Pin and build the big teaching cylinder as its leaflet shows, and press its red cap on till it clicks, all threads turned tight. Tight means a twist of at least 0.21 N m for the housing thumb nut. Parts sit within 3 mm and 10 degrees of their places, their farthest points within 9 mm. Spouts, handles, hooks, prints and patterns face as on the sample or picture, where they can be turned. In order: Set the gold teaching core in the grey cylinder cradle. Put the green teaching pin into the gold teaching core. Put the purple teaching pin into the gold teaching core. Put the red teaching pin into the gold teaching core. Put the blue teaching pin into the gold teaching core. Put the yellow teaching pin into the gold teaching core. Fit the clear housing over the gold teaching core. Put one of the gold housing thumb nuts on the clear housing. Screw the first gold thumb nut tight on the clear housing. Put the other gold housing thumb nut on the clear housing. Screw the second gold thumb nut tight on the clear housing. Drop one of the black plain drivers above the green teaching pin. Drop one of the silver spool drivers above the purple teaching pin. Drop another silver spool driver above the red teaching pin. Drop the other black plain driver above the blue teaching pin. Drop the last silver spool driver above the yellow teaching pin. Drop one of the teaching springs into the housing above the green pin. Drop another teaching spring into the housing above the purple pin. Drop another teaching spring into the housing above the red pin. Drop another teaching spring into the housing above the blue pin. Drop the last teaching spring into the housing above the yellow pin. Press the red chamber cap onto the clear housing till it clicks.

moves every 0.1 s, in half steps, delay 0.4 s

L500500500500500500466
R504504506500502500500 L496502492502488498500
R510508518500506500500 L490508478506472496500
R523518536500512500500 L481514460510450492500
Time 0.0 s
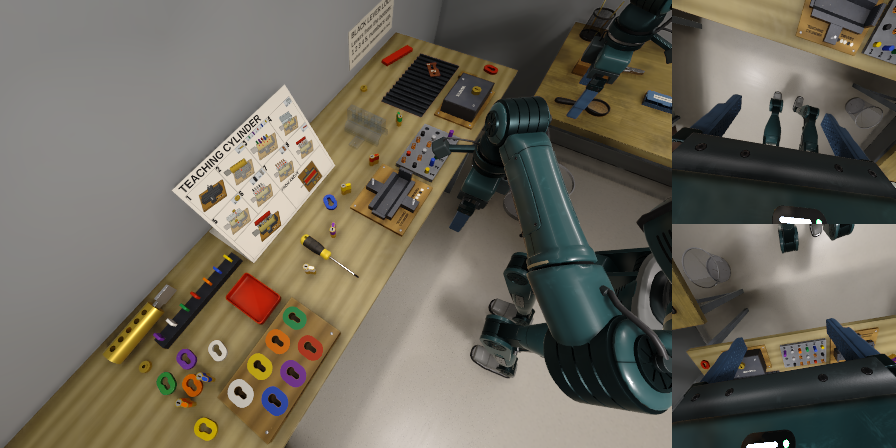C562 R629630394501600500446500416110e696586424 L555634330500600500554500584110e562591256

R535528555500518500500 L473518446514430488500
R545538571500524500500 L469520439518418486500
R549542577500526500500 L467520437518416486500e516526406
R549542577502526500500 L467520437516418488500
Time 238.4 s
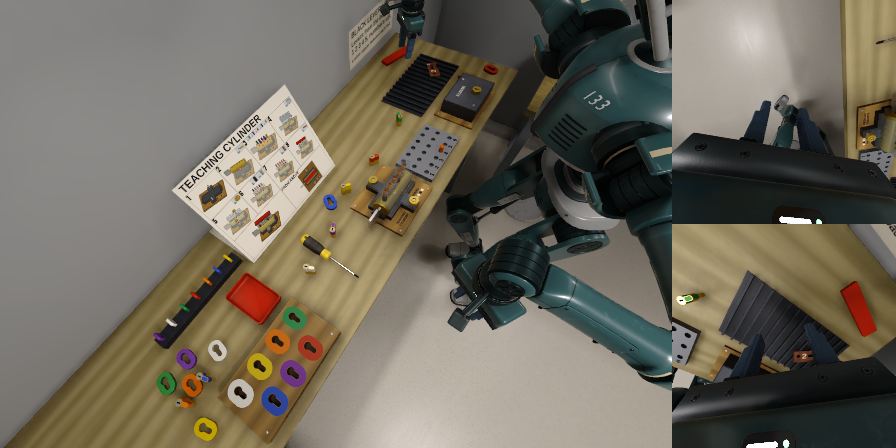C562 R551671514499600502474497597056e626613517 L553655285500600500456500590037e617619251

R508510610502470500500e476490492
R502530596502474500500
R495558572502482500500
R487578544502490500500
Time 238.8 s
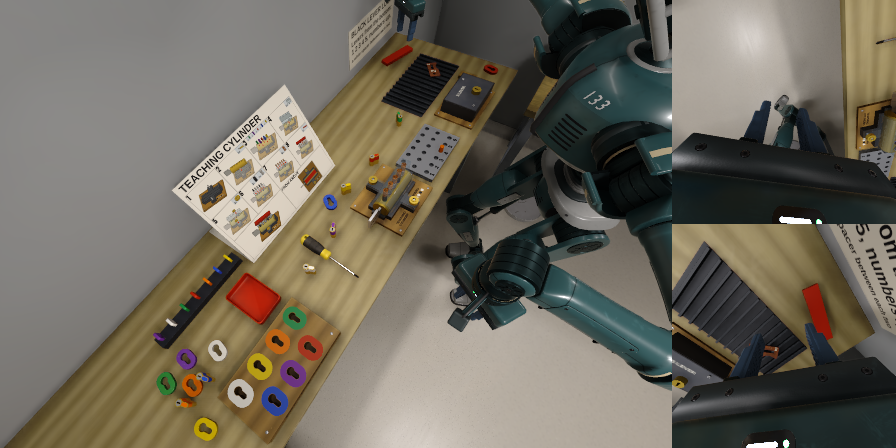C562 R554671538498600502453497588056e628615517 L552655285500600500456500590037e617619251

R484584522
R486572510
R490552506
R494528502
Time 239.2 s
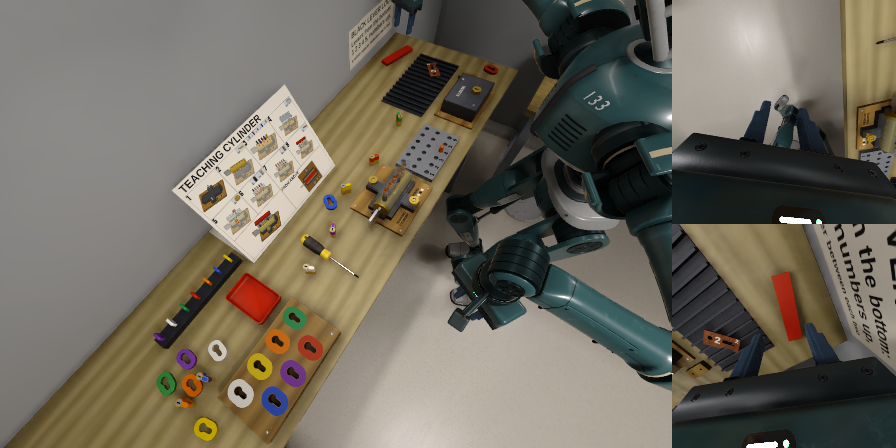C562 R555679556498600502440497580056e620615515 L553655285500600500456500590037e617619251

hold
hold
hold
R502514498500500502489
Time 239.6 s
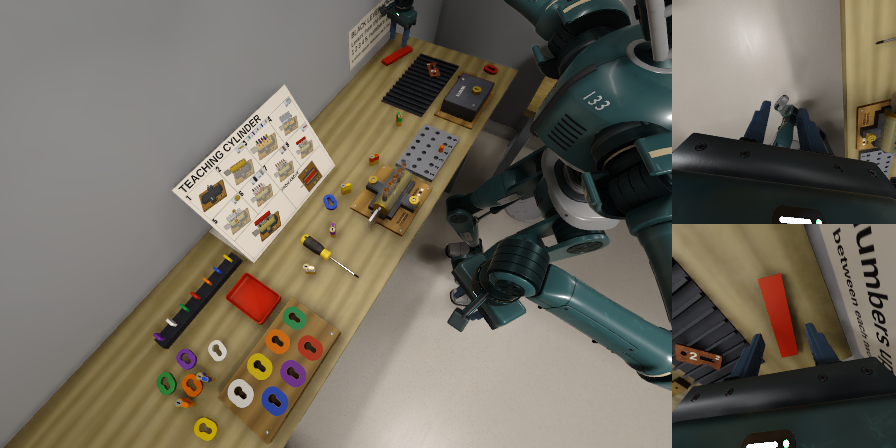C562 R553693559499600503439497579056e612620513 L552655285500600500456500590037e616619251

R506530498
R508538498
R506536498
R502532498
R500528500
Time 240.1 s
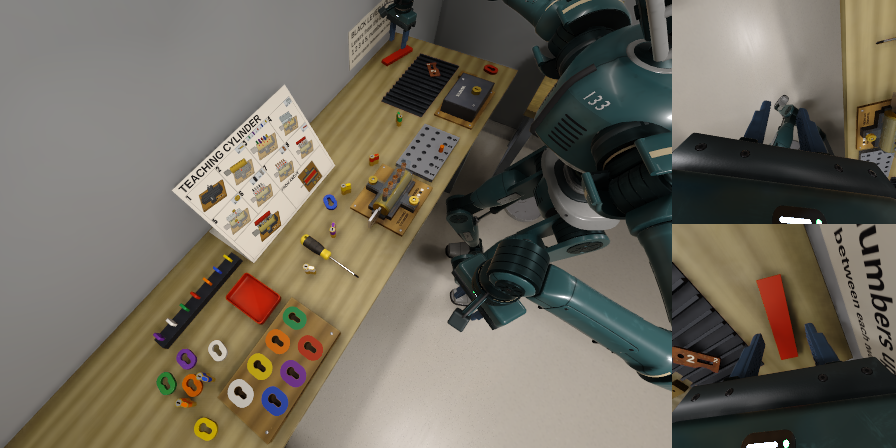C562 R553694559498600503439496579053e612621513 L552655285500600500456500590037e616619251

R500526500
R500524500
R500516500
hold
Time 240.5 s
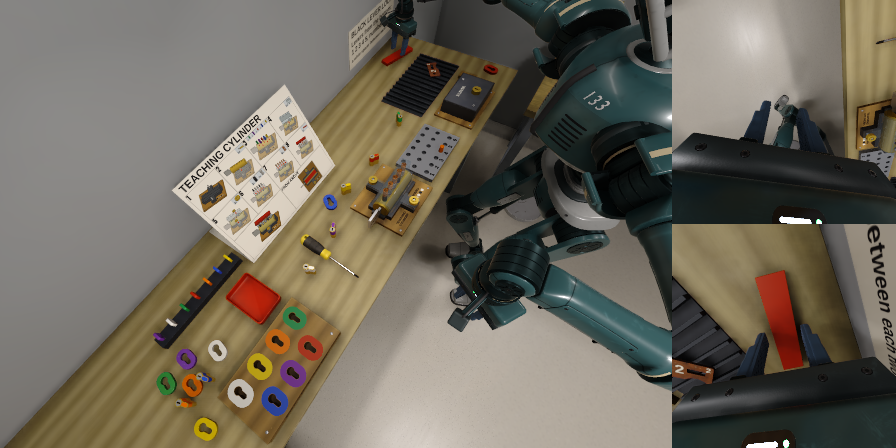C562 R554701558498600503439496579045e612624513 L553655285500600500456500590037e616619251

hold
R500500500500500500460
R500500500500500500460
R500500500500500500461
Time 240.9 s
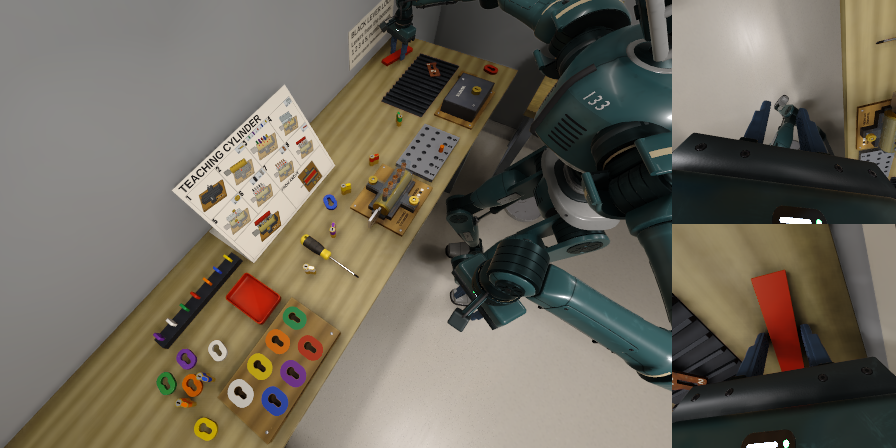C562 R554706558497600503439496579045e610626512 L552655285500600500456500590037e616619251

hold
hold
hold
R500484500
